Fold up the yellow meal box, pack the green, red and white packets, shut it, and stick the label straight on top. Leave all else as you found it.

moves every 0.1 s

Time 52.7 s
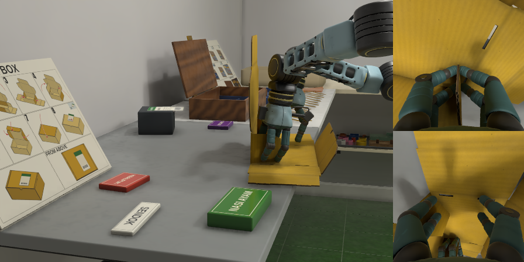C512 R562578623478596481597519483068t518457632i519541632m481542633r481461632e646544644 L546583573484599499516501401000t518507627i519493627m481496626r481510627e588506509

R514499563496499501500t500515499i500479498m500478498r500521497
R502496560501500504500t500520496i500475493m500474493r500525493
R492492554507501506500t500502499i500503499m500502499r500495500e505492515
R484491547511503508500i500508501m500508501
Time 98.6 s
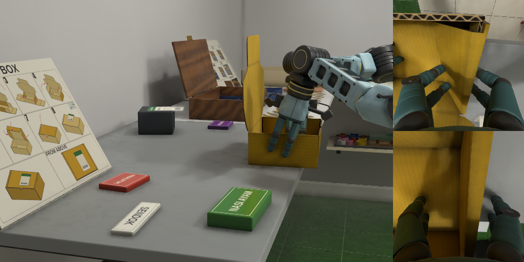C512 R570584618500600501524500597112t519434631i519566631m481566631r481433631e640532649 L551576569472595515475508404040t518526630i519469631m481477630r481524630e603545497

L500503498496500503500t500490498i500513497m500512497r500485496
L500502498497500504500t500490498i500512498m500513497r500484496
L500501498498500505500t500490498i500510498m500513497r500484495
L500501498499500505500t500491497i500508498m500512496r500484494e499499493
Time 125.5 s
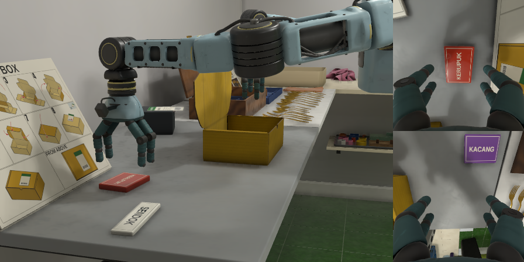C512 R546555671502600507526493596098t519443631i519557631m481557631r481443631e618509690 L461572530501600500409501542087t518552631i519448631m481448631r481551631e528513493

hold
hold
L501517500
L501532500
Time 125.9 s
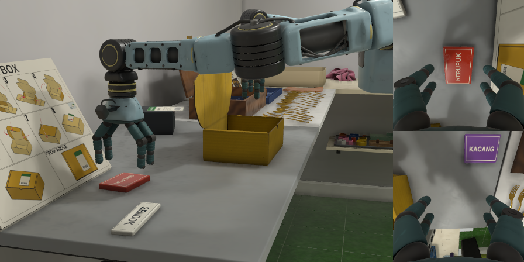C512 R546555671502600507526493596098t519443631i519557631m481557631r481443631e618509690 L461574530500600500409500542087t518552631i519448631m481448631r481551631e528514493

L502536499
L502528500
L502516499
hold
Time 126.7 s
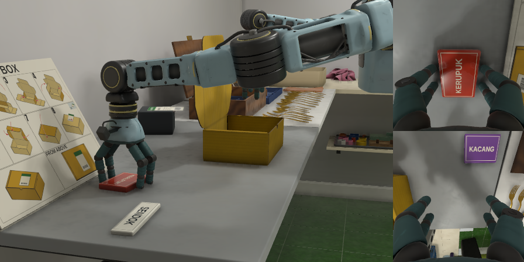C512 R546555671502600507526493596098t519443631i519557631m481557631r481443631e618509690 L461584530500600500409500542071t519543631i519455631m481455631r481545631e529518495

Lt500489500i500511500m500511500r500488500
Lt500499500i500499500m500504500r500495500
Lt500497500i500504500m500504500
Lt500492499i500513499m500513499r500489499
Lt500486499i500522498m500521498r500481498
L501498499t500485498i500523497m500522497r500479497
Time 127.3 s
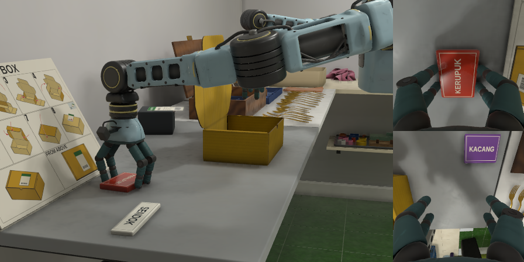C512 R546555671502600507526493596098t519443631i519557631m481557631r481443631e618509690 L461584530500600500409500542064t519539631i519458631m481459631r481540631e529518495

L501493499
L501486499
L501472499
L502462500
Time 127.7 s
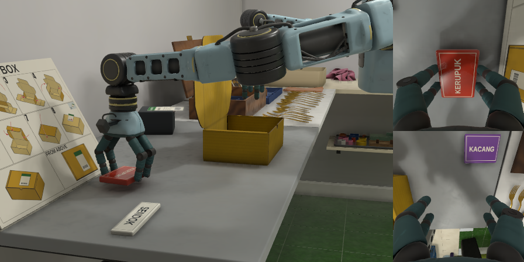C512 R546555671502600507526493596098t519443631i519557631m481557631r481443631e618509690 L461578529500600500409500542064t519539631i519458631m481459631r481539631e529517493

L501467500
L502481500500501500500
hold
L501498499
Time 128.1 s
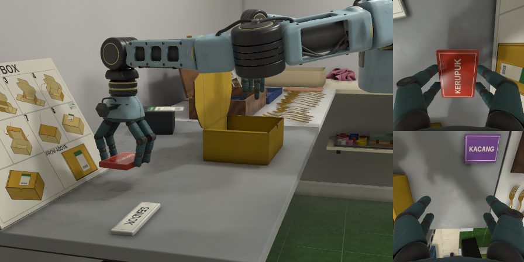C512 R546555671502600507526493596098t519443631i519557631m481557631r481443631e618509690 L461572530500600500409500542064t519539631i519458631m481459631r481539631e529514492

hold
hold
L522494507
L543490514
L559486518
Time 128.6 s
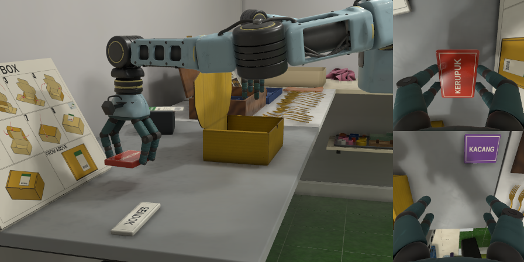C512 R546555671502600507526493596098t519443631i519557631m481557631r481443631e618509690 L466571532499600499409500542064t519539631i519458631m481459631r481539631e530514488

L565484519
L567485520501499499500
L567485521
L567485521
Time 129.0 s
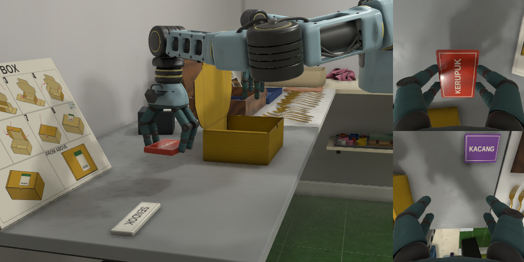C512 R546555671502600507526493596098t519443631i519557631m481557631r481443631e618509690 L487566539498600500409498542064t519539631i519458631m481459631r481539631e534514477

L567485521
L568485521e502496496
L567485522500500498500
L565485523
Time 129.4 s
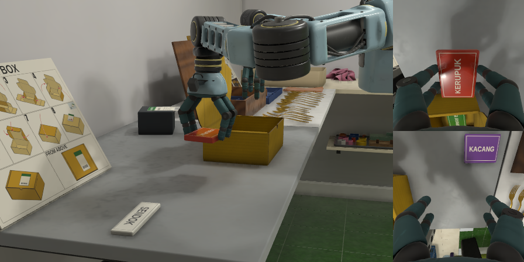C512 R546554671502600507526493596098t519443631i519557631m481557631r481443631e618509690 L509561546498600500409498542064t519539631i519458631m481459631r481539631e536513474

L561487526500499498500
L549490536500498498500
L537494547500497498500
L525497558500497499500
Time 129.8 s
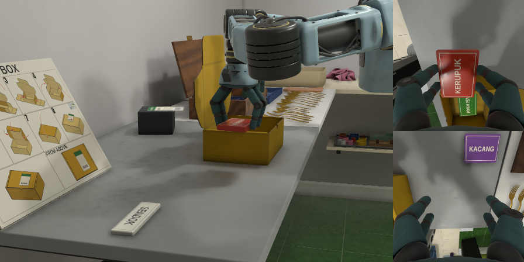C512 R546554670502600507526493596098t519443631i519557631m481557631r481443631e618509690 L525557557499600500408499540064t519539631i519458631m481459631r481539631e532514482

L517500565500497499500
L514501568500496500500
L513501568501496500500
L513501568501496500500
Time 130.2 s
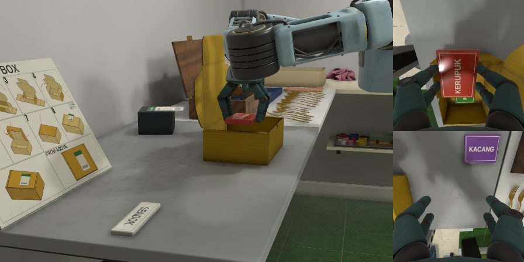C512 R546555671502600507526493596098t519443631i519557631m481557631r481443631e618509690 L530558579500600499407501536064t519539631i519458631m481459631r481539631e527515504

L512502566501496500500
L510512557
L508524545502497501500
L505538527502498501500
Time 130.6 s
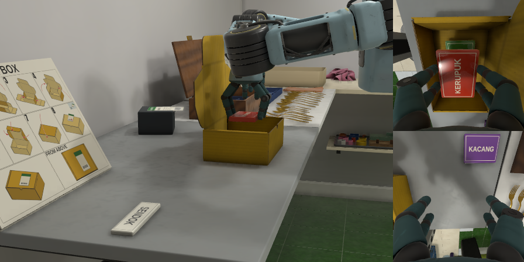C512 R546555671502600507526493596098t519443631i519557631m481557631r481443631e618509690 L533561599501600498405501533064t519539631i519458631m481459631r481539631e528516524

L503546512
L501542503
L500531500t500490499i500517498m500516498r500485498
L500517499t500497500i500506500m500505500r500495500
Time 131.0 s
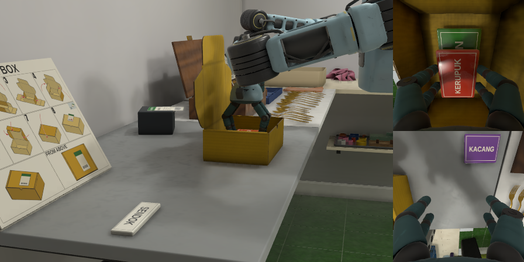C512 R546555671502600507526493596098t519443631i519557631m481557631r481443631e618509690 L533574602500600499405500531064t519539631i519458631m481459631r481539631e530521526

Lt500501500i500499500m500499500r500501500
Lt500503500i500497500m500497500r500503500
Lt500505500i500495500m500495500r500505500
Lt500510500i500491500m500491500r500509500
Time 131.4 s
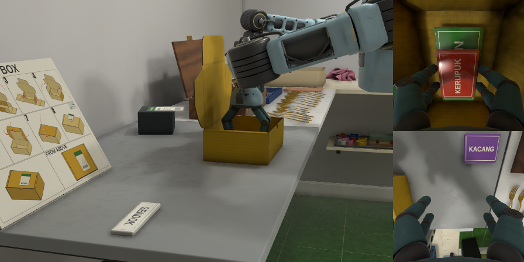C512 R546555671502600507526493596098t519443631i519557631m481557631r481443631e618509690 L533576602500600500405500532071t519542631i519455631m481456631r481542631e530522526

Lt500508500i500494500m500494500r500507500
Lt500504500i500498500m500498500
hold
hold
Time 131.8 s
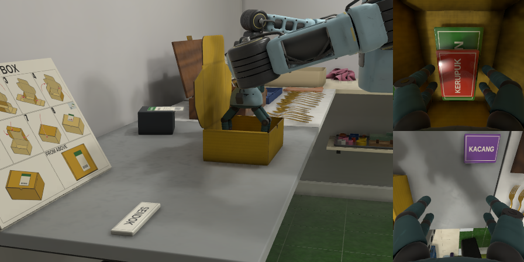C512 R546555671502600507526493596098t519443631i519557631m481557631r481443631e618509690 L533576602500600500405500532083t519549631i519450631m481451631r481549631e530522526

L501477499i500501500
L501457497
L499447488
L497453476t500496500i500504500m500504500r500497500
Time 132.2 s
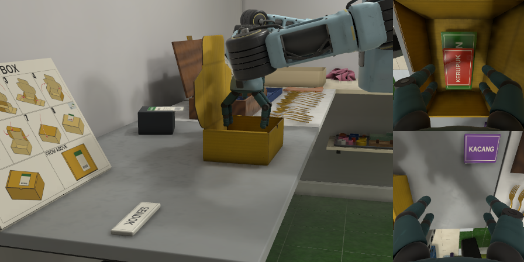C512 R546555671502600507526493596098t519443631i519557631m481557631r481443631e618509690 L533564601500600500405500531082t519549631i519451631m481451631r481549631e529518525

L494468459t500495501i500506501m500506501r500494501
L492482444t500495500i500504500m500504500r500495500
L491492434t500496500i500504500m500504500r500495500
L490496430t500496500i500505500m500505500r500495500
